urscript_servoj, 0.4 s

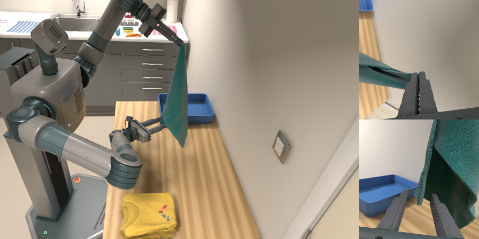R joints 89 19 -121 135 -26 -69 -70, 520 129 963, 63 77 -9, 78 -63 0, 46. L joints 154 32 -104 111 -88 84 1, 571 150 1386, 82 9 -56, 53 24 81, 3. Torso joints 629. Base. Camera 704 -914 1798, -7 79 -61, 98 16 8
servoj([1.5580, 0.3353, -2.1105, 2.3494, -0.4581, -1.1972, -1.2145]) # right
rq_move(163) # right
servoj([2.6913, 0.5625, -1.8131, 1.9330, -1.5310, 1.4637, 0.0209]) # left
rq_move(249) # left
set_torso([0.629])
set_base([0.000, 0.000, 0.0000])

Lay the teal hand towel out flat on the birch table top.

servoj([1.5593, 0.3368, -2.1126, 2.3508, -0.4651, -1.1995, -1.2163]) # right
rq_move(191) # right
servoj([2.6926, 0.5622, -1.8129, 1.9339, -1.5334, 1.4637, 0.0218]) # left
rq_move(252) # left
set_base([0.000, 0.000, 0.0001])
